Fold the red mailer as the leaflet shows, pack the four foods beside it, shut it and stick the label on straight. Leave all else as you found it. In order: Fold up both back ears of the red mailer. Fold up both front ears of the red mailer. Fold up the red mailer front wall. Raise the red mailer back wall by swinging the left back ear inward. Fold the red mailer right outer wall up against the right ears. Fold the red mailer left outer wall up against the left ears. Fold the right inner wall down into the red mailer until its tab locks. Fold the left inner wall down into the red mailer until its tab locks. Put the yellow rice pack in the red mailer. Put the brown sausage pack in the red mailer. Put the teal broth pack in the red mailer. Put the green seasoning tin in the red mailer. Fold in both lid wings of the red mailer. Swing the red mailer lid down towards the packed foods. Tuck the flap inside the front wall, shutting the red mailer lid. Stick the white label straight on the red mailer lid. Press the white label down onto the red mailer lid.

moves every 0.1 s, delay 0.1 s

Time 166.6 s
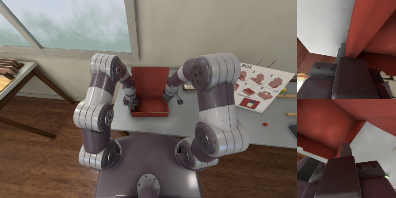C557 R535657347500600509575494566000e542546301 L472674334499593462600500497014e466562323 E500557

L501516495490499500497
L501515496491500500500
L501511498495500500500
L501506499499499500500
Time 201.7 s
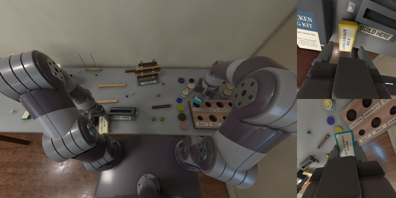C557 R573626333503599510589502454049e552535271 L425658312501599489600500509080e439540290 E500557

hold
hold
L500512498501496500500
L500524497501492500500
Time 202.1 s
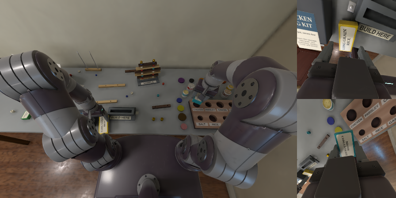C557 R573626333503599510589502454049e552535271 L425660311501599489599500511080e438541291 E500557

L500530497501493500500
L500528498
L501520498
L501511498501500500497
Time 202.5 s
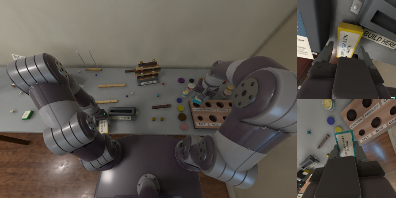C557 R573626333503599510589502454049e552535271 L425671310502599489598500517080e434548299 E500557

L501506498
L500505499
L500505499
L500505499
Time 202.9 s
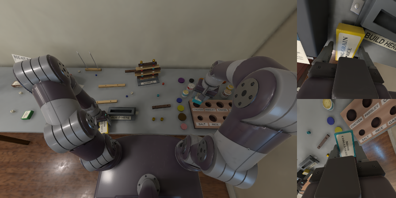C557 R573626333503599510589502454049e552535271 L425674310502599490598500517077e432550300 E500557

L500504499500500500497
hold
L500499499500500500497
hold
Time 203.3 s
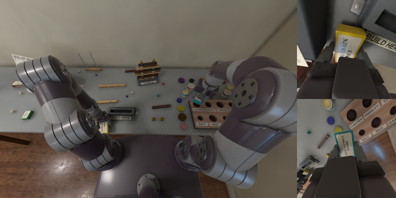C557 R573626333503599510589502454049e552535271 L425675310502599490599500517071e432551302 E500557

L501499500500500500497
hold
L500499499500500500497
hold
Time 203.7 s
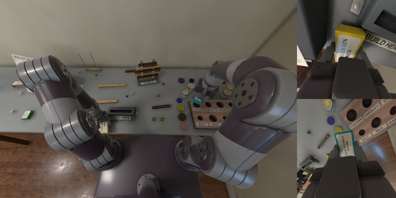C557 R573626333503599510589502454049e552535271 L425675310502599490598500517065e432551302 E500557

L500500499500500500497
hold
hold
L500472501
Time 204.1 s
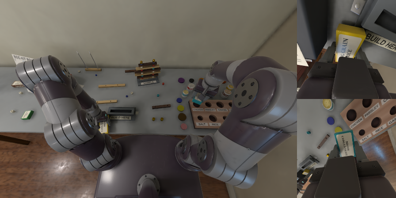C557 R573626333503599510589502454049e552535271 L425675310502599490598500517063e432551302 E500557

L499445503
L499432505502501501500
L499432506504503501500
L499433510507505502500
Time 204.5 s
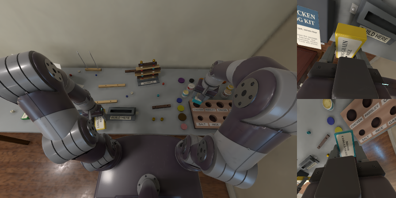C557 R573626333503599510589502454049e552535271 L424654312501600492599500516064e440539288 E500557

L498435513509506503497
L498447511508506502500
L498461508506504501497
L498479505504502501500
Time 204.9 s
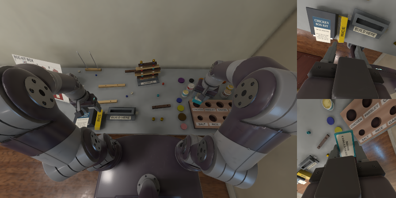C557 R573626333503599510589502454049e552535271 L424629316497600504600502508057e451531267 E500557

L499492502501501500497
hold
L500500500500500500497
L500500499
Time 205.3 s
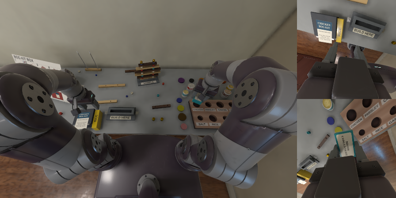C557 R573626333503599510589502454049e552535271 L424626317497600506600503507051e453531264 E500557

L500499499500500500497
hold
L500500500500500500497
hold
